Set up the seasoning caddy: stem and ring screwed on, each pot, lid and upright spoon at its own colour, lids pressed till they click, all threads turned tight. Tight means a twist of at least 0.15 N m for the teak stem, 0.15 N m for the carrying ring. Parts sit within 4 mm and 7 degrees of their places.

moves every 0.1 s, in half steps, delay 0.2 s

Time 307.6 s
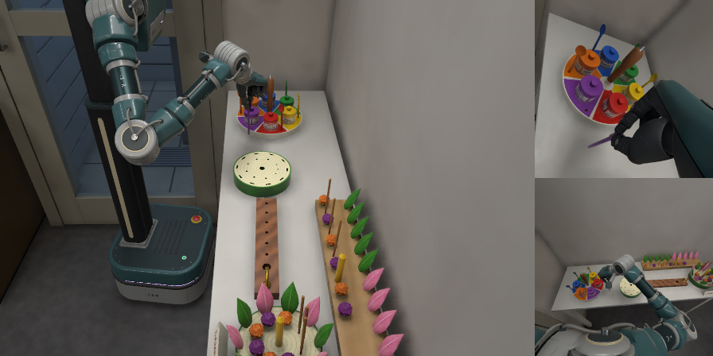C540 R487672546500600503543498590000t516539624i517554625m507545563r490543556l478541551e427658470

R503530563500484500500
R499530533
R499524512
R499512504
R499504504
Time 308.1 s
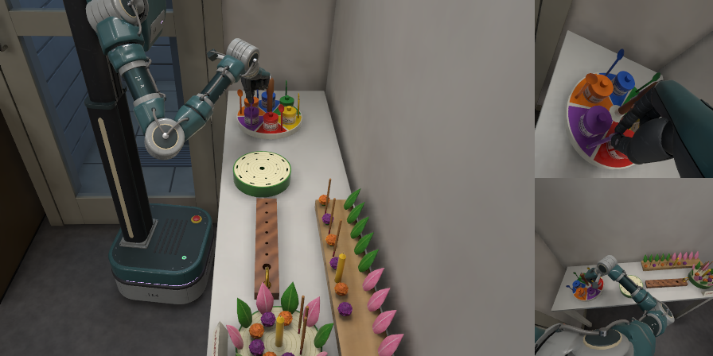C540 R487678561500600503531498595000t516539624i517554625m507545563r490543556l478541551e434663479

hold
R498500501500498500500
hold
hold
hold
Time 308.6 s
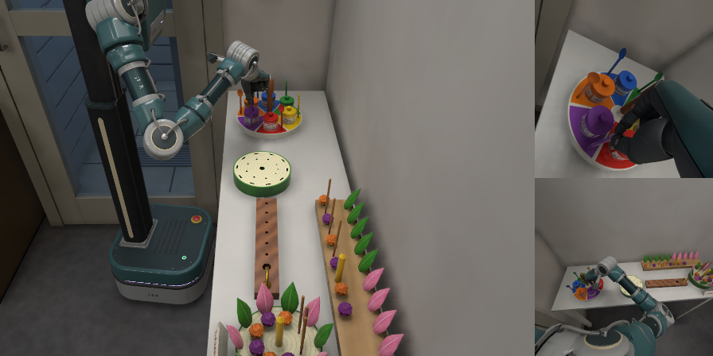C540 R487679561500600503531497595000t516539624i517554625m507545563r490543556l478541551e433664480

R501498502
R503500503
R501502502
R499504502
R498506501
R498506501
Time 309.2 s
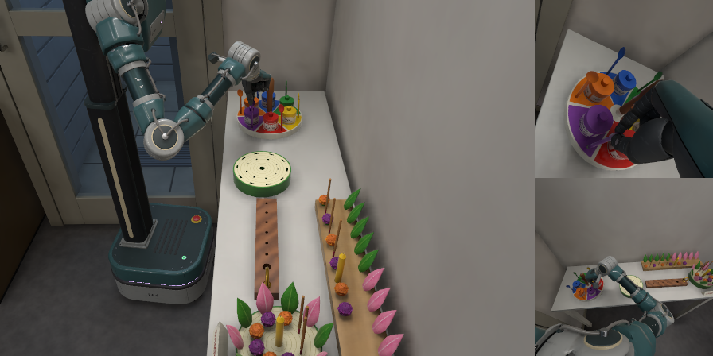C540 R488679561500600503531497595000t516539624i517554625m507545563r490543556l478541551e434664480

R499506502
R499504502
R497504503
R497506503
R497506503498500499500
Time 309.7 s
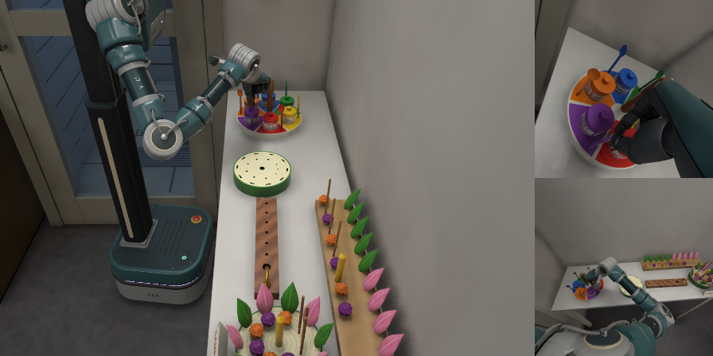C540 R488681561500600503531497595000t516539624i517554625m507545563r490543556l478541551e433664480

R499508504496500501500
R499508504496500501500
R499508504496500501500
R498508501
R498508501
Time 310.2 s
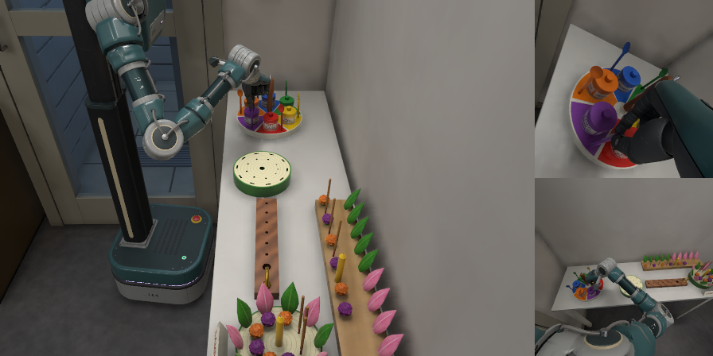C540 R488683561499600501531500595000t516539624i517554625m507545563r490543556l478541551e433664480

R498506501
R499500502
hold
R499500502
hold
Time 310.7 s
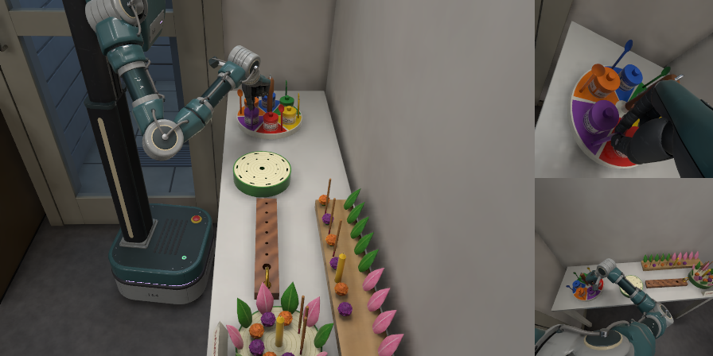C540 R488684561499600500531500595000t516539624i517554625m507545563r490543556l478541551e433664481

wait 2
R498500501t502507498i501493498
Rt500502499i500498499
Rt500499500i500501500
Rt500499500i500501500
Rt500498500i500502500
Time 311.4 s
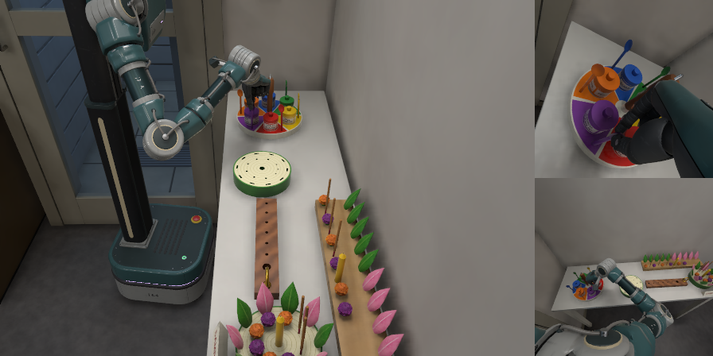C540 R488684561499600500531500595000t515537625i517555626m507545563r490543556l478541551e433664480

Rt501497500i500502500
Rt500493500i499507500m500500502r500499502l500499501
Rt500489500i499512500m500497504r500500504l501497503
Rm500499505r500499504l500498505
Rt500495500i499506500m499499508r500497504l500499503
Rr500497504l500500502
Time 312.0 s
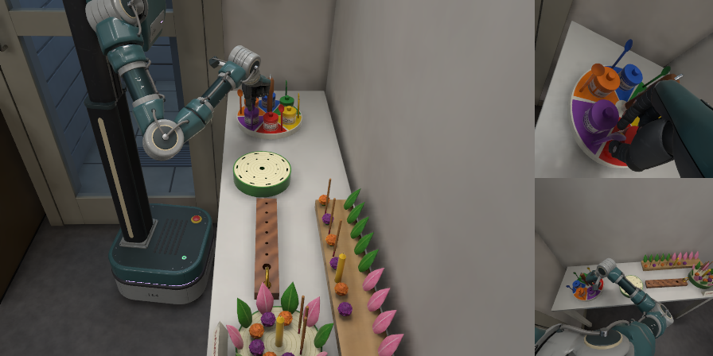C540 R488684561499600500531500595013t515527625i516566626m507543566r490542560l479539554e433664480

Rm500500505r500499505l501500502
hold
Rm500500502r500500502l500500502
Rr500500501l500500502
hold
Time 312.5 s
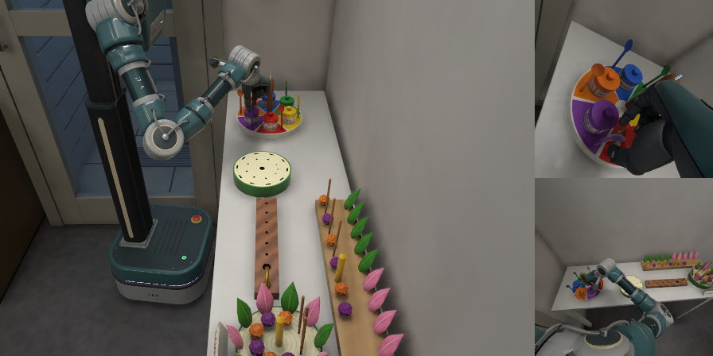C540 R488684561499600500531500595015t515525625i515568626m507543573r490540565l479539558e433664480

hold
Rl500500501
R499496502
R499484502
R497470503
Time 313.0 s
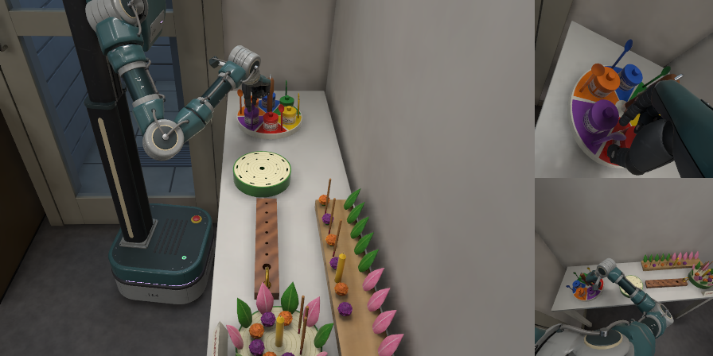C540 R488684561499600500531500595015t515525625i515568626m506543574r490540566l478539559e433664480

R497460503
R499458502
R499474502
hold
hold
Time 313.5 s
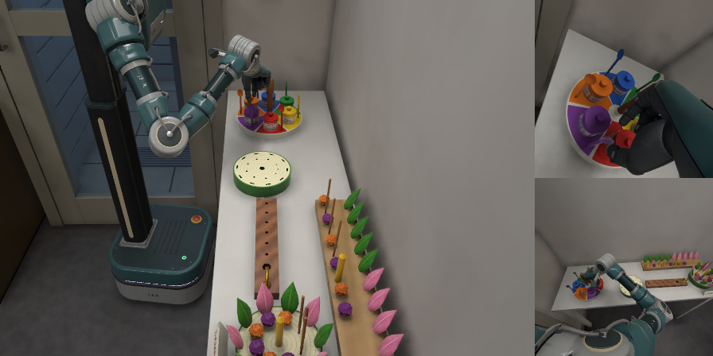C540 R488675561500600500531500595015t515525625i515568626m506543574r490540566l478539560e437662480

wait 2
R499488489500504500500t500502500i500498500
R498478470499506498500
R499482444497512497500
R502494421497518497500
R502502405497522497500
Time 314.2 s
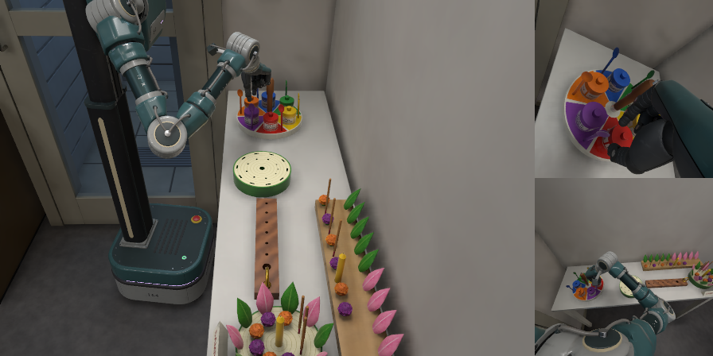C540 R488672554500600499535501594013t515527625i515567626m506543574r490540566l478539560e435660476

R502506399497522497500
R503506397494522498500e430466447
R503506397494522498500
R504506397495524496500
R503506397495524496500
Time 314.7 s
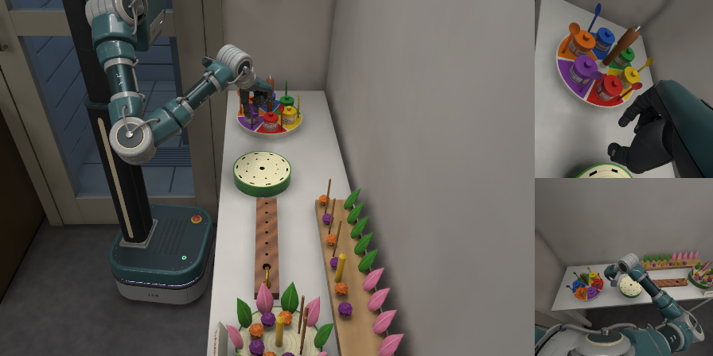C540 R490674527502600495554503584012t515527625i515567626m506543574r490540566l478539560e417651461

R503506397495524496500
R503506397495522496500
R503506397495522496500e445454476
R503506397495524496500
R504506397495524496500
